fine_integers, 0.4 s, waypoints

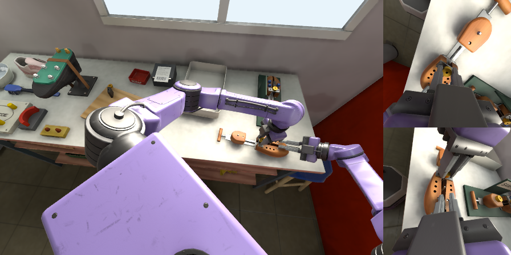R 567 -12 58, -24 80 -55, 63 56 54, 13. L 518 58 64, 0 0 -100, 52 85 1, 23. Base. Head 48 61. Camera 90 48 702, 32 36 -88, 75 -66 0
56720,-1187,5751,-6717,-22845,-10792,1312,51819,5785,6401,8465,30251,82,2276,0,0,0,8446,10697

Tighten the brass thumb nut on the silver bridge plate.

56650,-1144,4817,-6726,-22960,-10611,1389,52035,5872,6289,19366,24717,64,0,-13,1,-7,8432,10694
